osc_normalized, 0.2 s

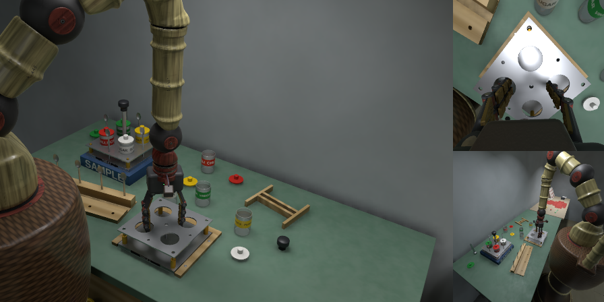R 413 -105 66, 0 0 -100, 82 -57 0, 78. Base. Camera -297 -838 896, 69 52 -50, 64 -77 8

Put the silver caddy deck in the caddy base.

[-0.001, 0.002, -0.003, 0.002, -0.003, 0.000, -0.05, 0.000, 0.000, 0.000]
